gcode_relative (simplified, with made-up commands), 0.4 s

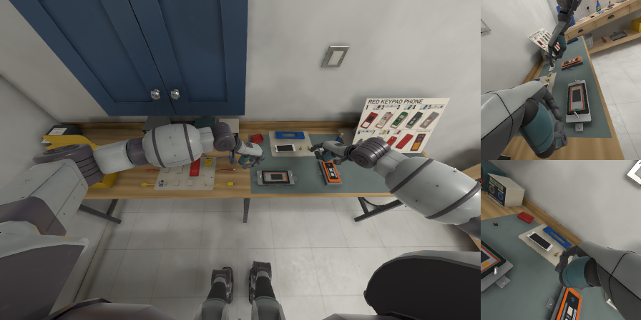R 561 -386 96, -1 0 -100, 98 17 -1, 0, tips 44 96 117, 40 136 150, 7 50 80. L 524 -39 96, -8 -4 -100, -45 89 0, 0, tips 24 -45 134, 27 -71 136, 9 -54 88. Base. Head 2 56. Camera 111 3 758, 56 2 -83, 3 -100 0

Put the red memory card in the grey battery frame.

T1 G91 G1 X0.0 Y0.0 Z0.0 A0.0 B0.0 C0.0 S0.5
T2 G91 G1 X0.0 Y0.0 Z0.0 A0.0 B0.0 C0.0 S0.1
M100 (base) 9.7 -33.2 -1.0
